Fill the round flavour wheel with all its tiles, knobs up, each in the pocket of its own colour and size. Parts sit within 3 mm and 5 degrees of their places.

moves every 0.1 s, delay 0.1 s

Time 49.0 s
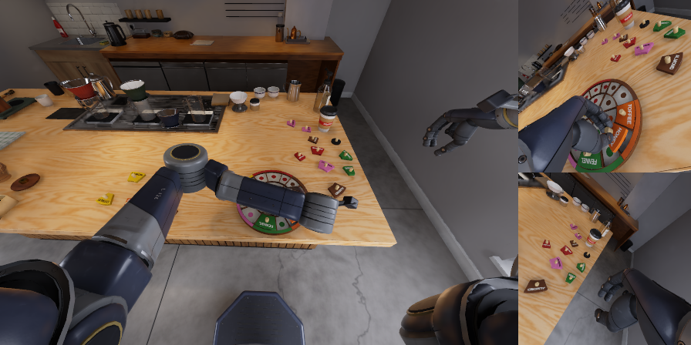C549 R616573338500600500504500600020t515529624i524564625m506564625r490540566l479539560e618577259 L524625319500600500516500401005t515464625i524443626m506444626r490459565l479461558e455570317

L499508499
L499509499
L499509499
L499507499
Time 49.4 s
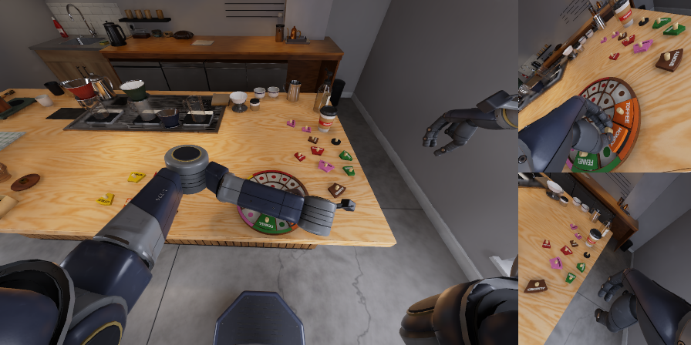C549 R616573338500600500504500600020t515529624i524564625m506564625r490540566l479539560e618577259 L524628319500600500516500401005t515464625i524443626m506444626r490459565l479461558e455571317

L499506499
L499505499
L499504499
L498503500
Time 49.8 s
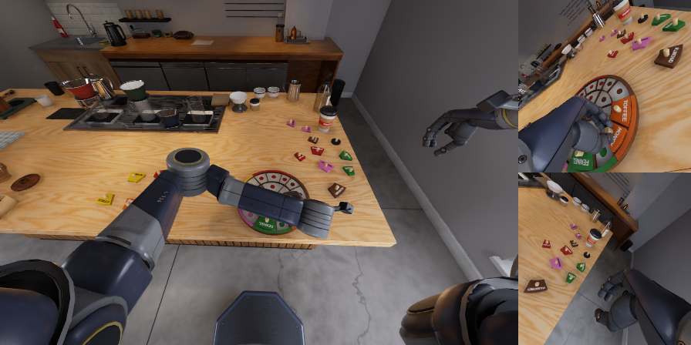C549 R616573338500600500504500600020t515529624i524564625m506564625r490540566l479539560e618577259 L524631319500600500516500401005t515465625i524443626m506445625r490459565l479461558e455573316

L498503500
hold
hold
hold
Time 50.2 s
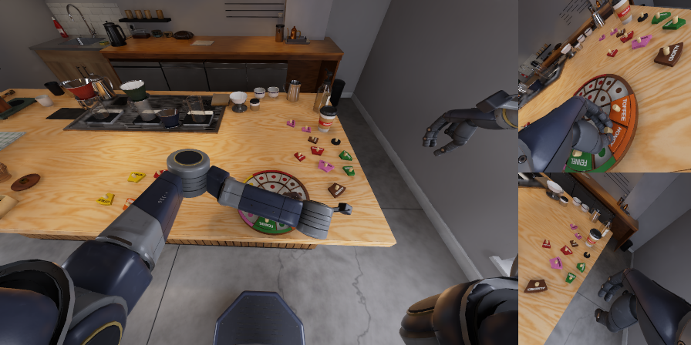C549 R616573338500600500504500600020t515529624i524564625m506564625r490540566l479539560e618577259 L524633319500600500516500401005t515465625i524443626m506445625r490459565l479461558e455574316

hold
Lt500498500i500501500
Lt500501500i500501500
Lt500502500i500498500m500498500
Lt500503500i500497500m500497500
Lt500504500i500495500m500495500
Lt500504500i500496500m500496500
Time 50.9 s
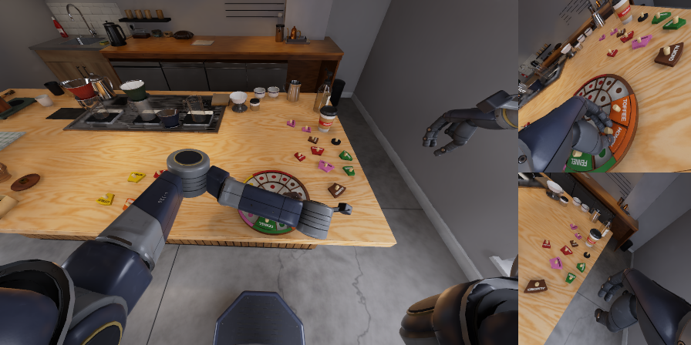C549 R616573338500600500504500600020t515529624i524564625m506564625r490540566l479539560e618577259 L524633319500600500516500401010t515467625i524441626m506443625r490459565l479461558e455574316

Li500497500m500497500
hold
Lt501500500m500499500
Lt501499499r500500501l500500501
Lt500498499i500501499
hold
Lt500499500
